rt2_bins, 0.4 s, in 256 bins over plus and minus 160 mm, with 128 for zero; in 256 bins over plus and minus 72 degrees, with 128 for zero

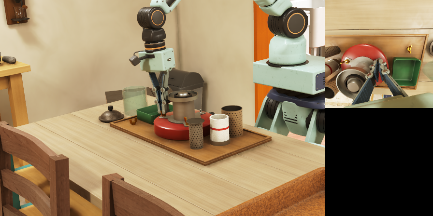R 560 -57 82, -3 6 -100, 25 -97 -6, 3. Base. Camera 1494 1187 547, -57 -77 -29, -79 61 -7

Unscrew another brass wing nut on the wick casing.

0 128 128 128 128 122 213 255 128 128 128
